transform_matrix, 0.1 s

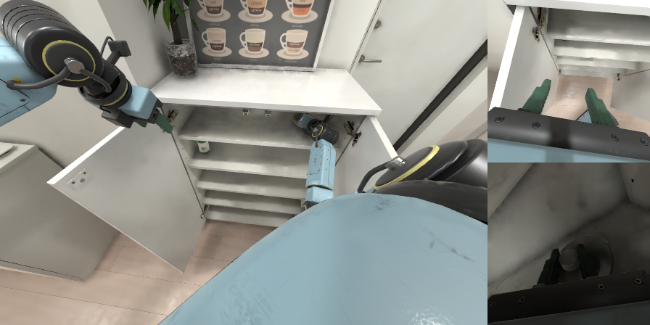R 437 -677 967, 79 -57 -23, -60 -68 -41, 29. L 487 -88 1139, 36 -35 -87, -79 -60 -9, 59. Camera 84 -49 1368, 54 -42 -73, -62 -79 0
right matrix: -0.081 -0.604 0.793 0.437 -0.466 -0.680 -0.566 -0.677 0.881 -0.415 -0.226 0.967; gripper: 0.029
left matrix: 0.491 -0.793 0.361 0.487 -0.719 -0.603 -0.345 -0.088 0.491 -0.090 -0.866 1.139; gripper: 0.059

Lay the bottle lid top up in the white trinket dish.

right matrix: -0.039 -0.616 0.787 0.439 -0.462 -0.687 -0.561 -0.679 0.886 -0.385 -0.258 0.963; gripper: 0.025
